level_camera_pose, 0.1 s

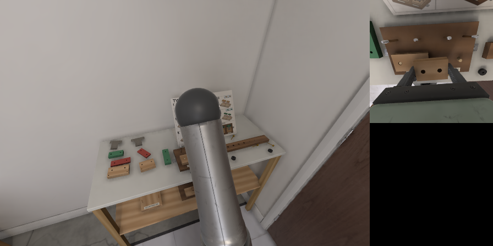R 88 607 563, 0 100 -1, 94 0 34, 79. Base. Camera 677, 0 59 81, 100 0 0
R522652391500600499594500534079 B500500500

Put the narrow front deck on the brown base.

R533652396500600499595500531068
